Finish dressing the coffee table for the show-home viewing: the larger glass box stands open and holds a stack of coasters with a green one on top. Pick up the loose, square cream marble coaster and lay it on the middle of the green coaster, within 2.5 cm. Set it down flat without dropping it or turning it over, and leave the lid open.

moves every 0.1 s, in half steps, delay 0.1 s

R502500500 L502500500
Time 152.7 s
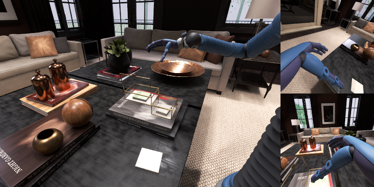C529 R528551469424558471446467577116t515473639i523611642m506611642r489611637e696557502 L520567275467558574586486549116t515527639i523389642m506389642r489389637e657608232

hold
Rr500488501
Rr499450491 L502502498
Ri501500500r500428464
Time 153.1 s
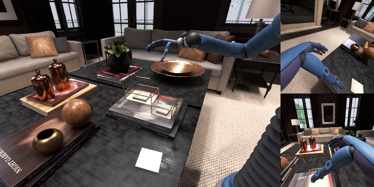C529 R528551469424558471446467577116t515473639i523611642m506611642r489608638e696557502 L520567275467558574586486549116t515527639i523389642m506389642r489389637e657608232

Rr502441437
Rr502473447
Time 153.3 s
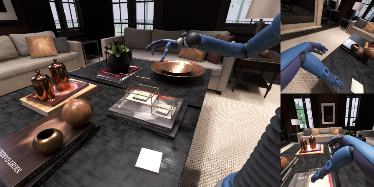C529 R528551469424558471446467577116t515473639i523611642m506611642r489558625e696557502 L520567275467558574586486549116t515527639i523389642m506389642r489389637e657608232

hold
Rr501500492
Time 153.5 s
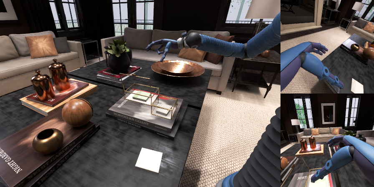C529 R528551469424558471446467577116t515473639i524611642m506611642r491531578e696557502 L520567275467558574586486549116t515527639i523389642m506389642r489389637e657608232

hold
R498500486
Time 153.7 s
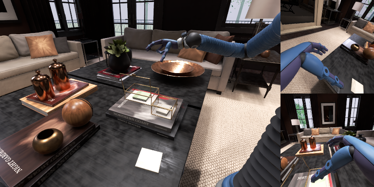C529 R528551469424558471446467577116t515473639i524611642m506611642r491531572e696557502 L520567275467558574586486549116t515527639i523389642m506389642r489389637e657608232

R489500467
R479500445
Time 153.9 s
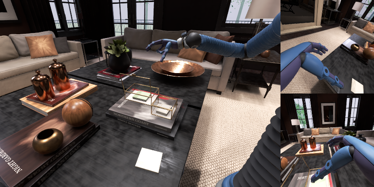C529 R528551468424558471446467577116t515473639i524611642m506611642r491531571e695557502 L520567274467558574586486549116t515527639i523389642m506389642r489389637e657608232

R472500428e432518505
R468504414e418518507
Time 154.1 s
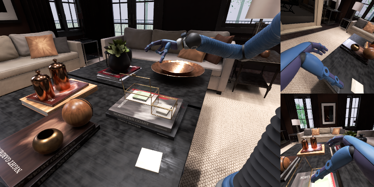C529 R525551462424558471446467577116t515473639i524611642m506611642r491531571e690560502 L520567274467558574586486549116t515527639i523389642m506389642r489389637e657608232

R464508403e405522503
R465514396502498498500e397518503
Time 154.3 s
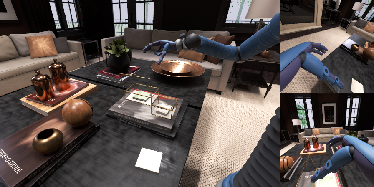C529 R521552454424558471446467577116t515473639i524611642m506611642r491531571e682562502 L520567275467558574586486549116t515527639i523389642m506389642r489389637e657608232

R468516394505496493500e390502508
R475524395508492489500e389486514
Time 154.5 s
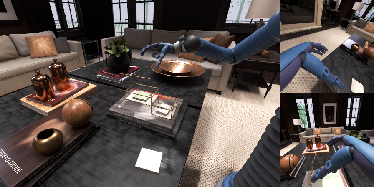C529 R517553443424559471446467577116t515473639i524611642m506611642r491531571e672565502 L520567275467558574586486549116t515527639i523389642m506389642r489389637e657608232

R477528396512490484500e381476515
R482534400513488480500e380472509
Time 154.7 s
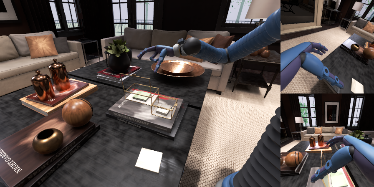C529 R514556431427562472443467575116t515473639i524611642m506611642r491531571e660565503 L520567275467558574586486549116t515527639i523389642m506389642r489389637e657608232

R486538401515488477500e382478499
R492544402515486477500e392492483
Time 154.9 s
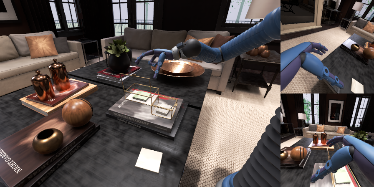C529 R512560421433569472438468571116t515473639i524611642m506611642r491531571e647562504 L520567274467558574586486549116t515527639i523389642m506389642r489389637e657608232

R494550404514486475500e400512468
R497554405516484475500e407528452
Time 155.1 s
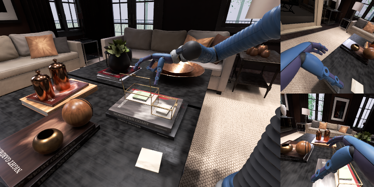C529 R511565410440575474432469567116t515473639i524611642m506611642r491531571e636562502 L520567275467558574586486549116t515527639i523389642m506389642r489389637e657608232

R499556405518484473500e411540440
R501558405518484473500e418546430
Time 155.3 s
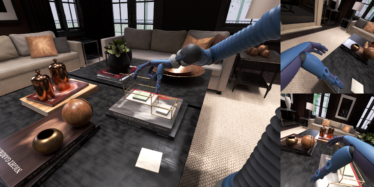C529 R511571400448582475426472561116t515473639i524611642m506611642r491531571e626565497 L520567275467558574586486549116t515527639i523389642m506389642r489389637e657608232

R501560405516484473500e423546423
R499564409516484473500e430546420
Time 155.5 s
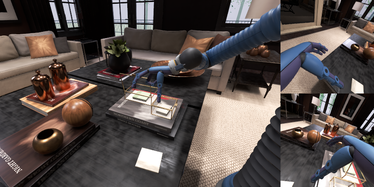C529 R512578391458588479420475555116t515473639i524611642m506611642r491531571e618571489 L520567274467558574586486549116t515527639i523389642m506389642r489389637e657608232

R498570413518486475500e436542419
R501576419516486475500
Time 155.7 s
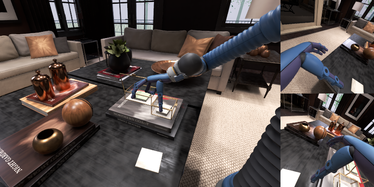C529 R512585381468593482415480549116t515473639i524611642m506611642r491531571e611576481 L520567274467558574586486549116t515527639i523389642m506389642r489389637e657608232

R502582425516486475500
R503590433515486477500
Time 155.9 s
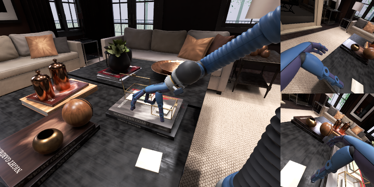C529 R512593372478597487411485544116t515473639i524611642m506611642r491531571e605580473 L520567274467558574586486549116t515527639i523389642m506389642r489389637e657608232

R503594441515488479500e472528440
R502592451513490482500e477522449
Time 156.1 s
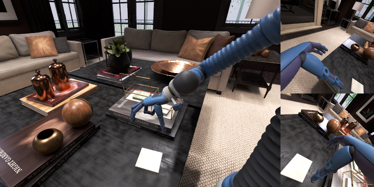C529 R513603365487599492408491538116t515473639i524611642m506611642r491531571e602584465 L520567274467558574586486549116t515527639i523389642m506389642r489389637e657608232

R503588459510492484500e485520456
R505580469506494489500
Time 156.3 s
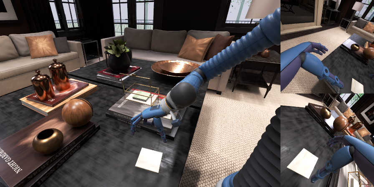C529 R513613360494600497406496534116t515473639i524611642m506611642r491531571e599586459 L520567274467558574586486549116t515527639i523389642m506389642r489389637e657608232

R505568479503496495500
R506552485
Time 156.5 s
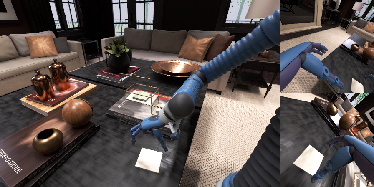C529 R514622357499600500405499532116t515473639i524611642m506611642r491531571e599589456 L520567274467558574586486549116t515527639i523389642m506389642r489389637e657608232

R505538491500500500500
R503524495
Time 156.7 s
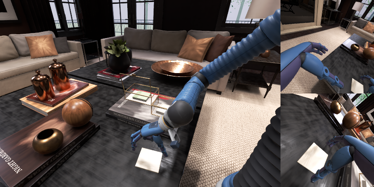C529 R514628355500600500405500531116t515473639i524611642m506611642r491531571e600591454 L520567274467558574586486549116t515527639i523389642m506389642r489389637e657608232

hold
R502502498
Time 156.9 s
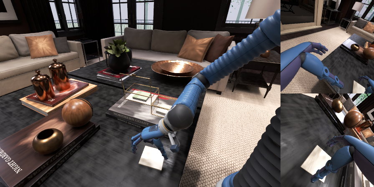C529 R515630355500600500405500531116t515473639i524611642m506611642r491531571e601591453 L520567274467558574586486549116t515527639i523389642m506389642r489389637e657608232

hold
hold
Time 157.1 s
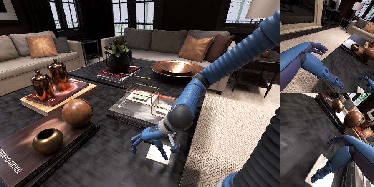C529 R515631355500600500405500531116t515473639i524611642m506611642r491531571e601592453 L520567274467558574586486549116t515527639i523389642m506389642r489389637e657608232

R511502508
R525502516500504500500
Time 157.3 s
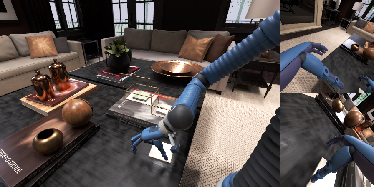C529 R515631355500600500405500531116t515473639i524611642m506611642r491531571e601592453 L520567274467558574586486549116t515527639i523389642m506389642r489389637e657608232

R539504526500506500500e521496527
R546506531500508500500e526494532
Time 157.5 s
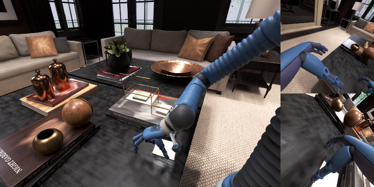C529 R517631356500600500405500532116t515473639i524611642m506611642r491531571e603592455 L520567275467558574586486549116t515527639i523389642m506389642r489389637e657608232

R543504527500506500500e525496528
R534504521500504500500e519498519
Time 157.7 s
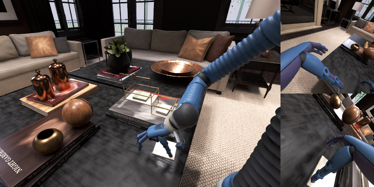C529 R522631360500600500406500535116t515473639i524611642m506611642r491531571e606591459 L520567274467558574586486549116t515527639i523389642m506389642r489389637e657608232

R518504511e508498511
R507502503500502500500
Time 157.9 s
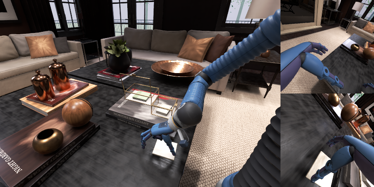C529 R525632362500600500407500536116t515473639i524611642m506611642r491531571e609591461 L520567274467558574586486549116t515527639i523389642m506389642r489389637e657608232

hold
hold
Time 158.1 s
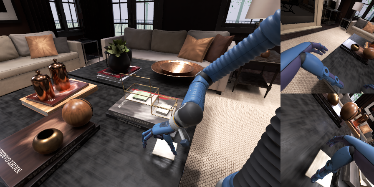C529 R526632362500600499407500537116t515473639i524611642m506611642r491531571e609591462 L520567274467558574586486549116t515527639i523389642m506389642r489389637e657608232

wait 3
R504502499
hold
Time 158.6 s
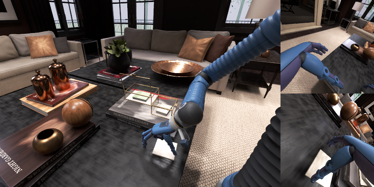C529 R526632362500600499407500537116t515473639i524611642m506611642r491531571e609591462 L520567275467558574586486549116t515527639i523389642m506389642r489389637e657608232

hold
hold
R509498505
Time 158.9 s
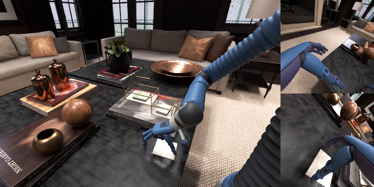C529 R526632362500600499407500537116t515473639i524611642m506611642r491531571e610591462 L520567274467558574586486549116t515527639i523389642m506389642r489389637e657608232

R518498511
R525500516
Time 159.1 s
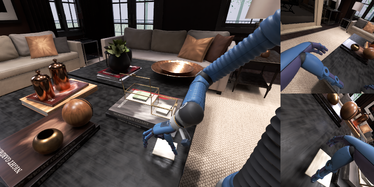C529 R527632363500600499407500537116t515473639i524611642m506611642r491531571e610591462 L520567274467558574586486549116t515527639i523389642m506389642r489389637e657608232

R528500520502500500500
R528500520
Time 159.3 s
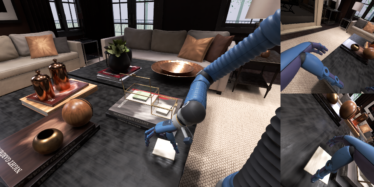C529 R530632365500600500407500537116t515473639i524611642m506611642r491531571e612590464 L520567274467558574586486549116t515527639i523389642m506389642r489389637e657608232

R521500515
R513502508
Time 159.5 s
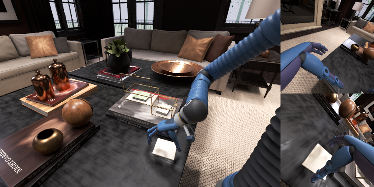C529 R533632367500600500407500537116t515473639i524611642m506611642r491531571e614589467 L520567274467558574586486549116t515527639i523389642m506389642r489389637e657608232

hold
hold
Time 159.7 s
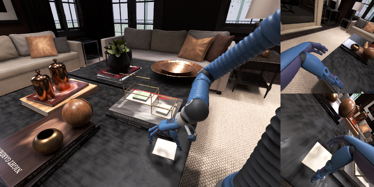C529 R534632368500600500407500537116t515473639i524611642m506611642r491531571e615589468 L520567274467558574586486549116t515527639i523389642m506389642r489389637e657608232

hold
R500502500
R500506500
R500510500500502500500
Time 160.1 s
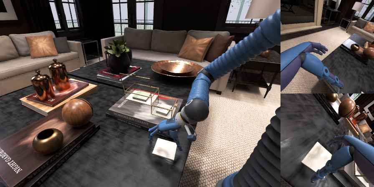C529 R534632368500600500407500537116t515473639i524611642m506611642r491531571e615589468 L520567274467558574586486549116t515527639i523389642m506389642r489389637e657608232

R500512498e496498499
R500512498
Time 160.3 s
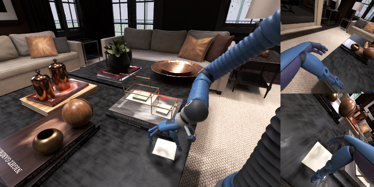C529 R534633368500600500407500538116t515473639i524611642m506611642r491531571e615589468 L520567275467558574586486549116t515527639i523389642m506389642r489389637e657608232

R502512500
R502514500
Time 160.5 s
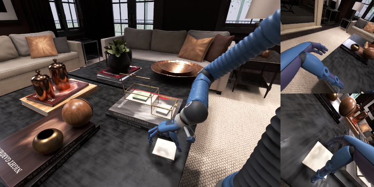C529 R533634368500600500408500538116t515473639i524611642m506611642r491531571e615589468 L520567274467558574586486549116t515527639i523389642m506389642r489389637e657608232

R500512500
R502510500
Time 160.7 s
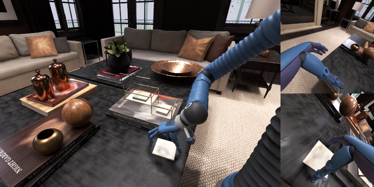C529 R533635368500600500408500538116t515473639i524611642m506611642r491531571e615589468 L520567275467558574586486549116t515527639i523389642m506389642r489389637e657608232

R502512500
R502500500
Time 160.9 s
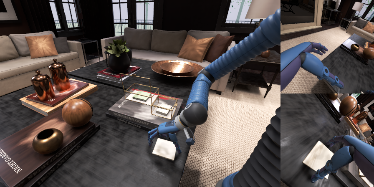C529 R533636368500600500408500538116t515473639i524611642m506611641r491531571e615589468 L520567274467558574586486549116t515527639i523389642m506389642r489389637e657608232

R502498500
hold
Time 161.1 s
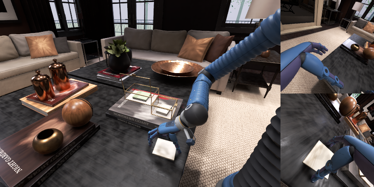C529 R533636368499600501408499538116t515473639i524611642m506611642r491531571e616590467 L520567274467558574586486549116t515527639i523389642m506389642r489389637e657608232

hold
hold
